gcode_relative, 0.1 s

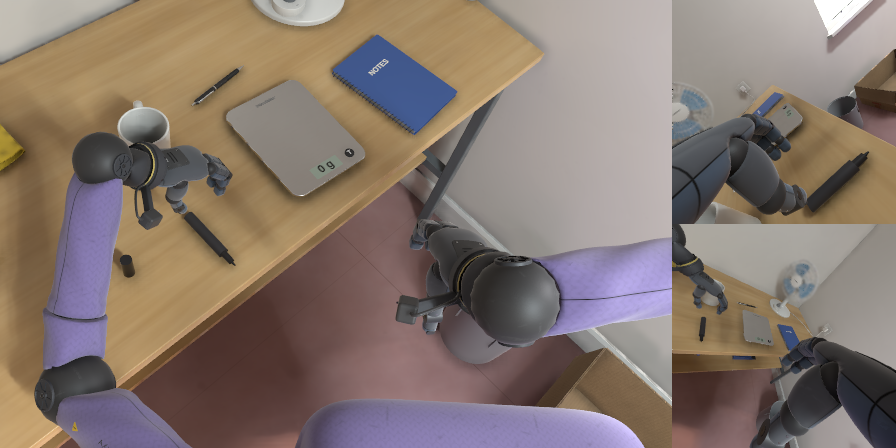R 407 77 309, 0 0 -100, 100 0 0, 83, tips 17 -11 104, 26 92 107, 7 92 107. L 624 362 94, 6 -13 -99, -64 75 -14, 46, tips 16 -10 106, 26 -71 107, 7 -71 107. Camera 96 283 948, 50 -13 -86, 1 -99 16

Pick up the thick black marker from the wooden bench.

T2 G91 G1 X-0.9 Y2.5 Z-12.6 A1.8 B1.1 C1.3 S45.9
